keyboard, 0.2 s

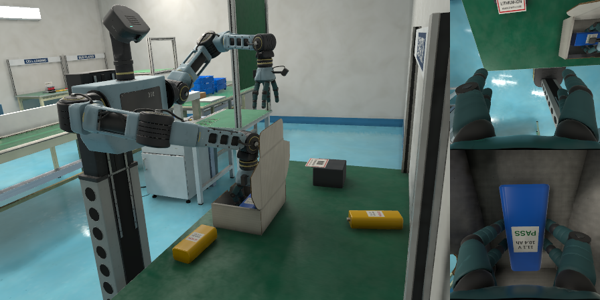R 51 515 1067, 1 100 2, 90 0 -44, 50, tips 19 -33 130, 19 34 131, -19 34 131, -19 -33 131. L 145 223 1363, 0 100 0, -50 0 -87, 112, tips 19 66 131, 19 -66 131, -19 -66 131, -19 66 131. Base. Camera 543, -2 29 96, 100 7 0

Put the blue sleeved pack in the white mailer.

R> x15
